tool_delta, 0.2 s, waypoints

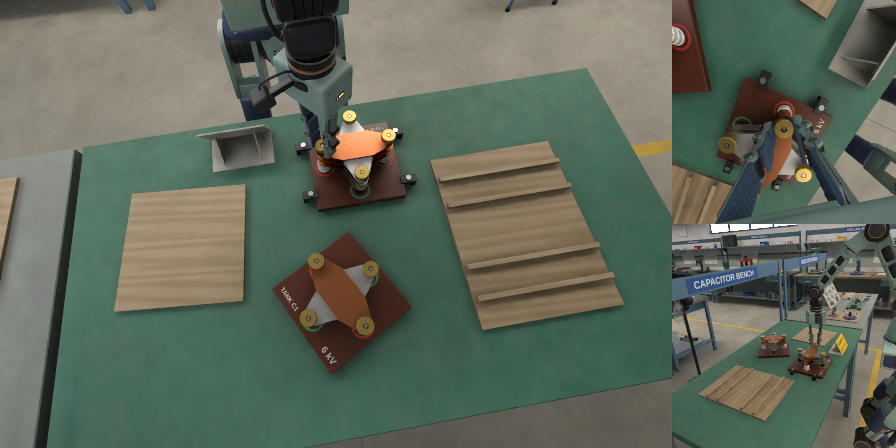R -40 488 332, 0 100 -1, -76 0 65, 26. Base. Camera 602, -3 94 33, 100 3 0

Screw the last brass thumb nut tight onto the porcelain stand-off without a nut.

R499502502500500559474 B500500500
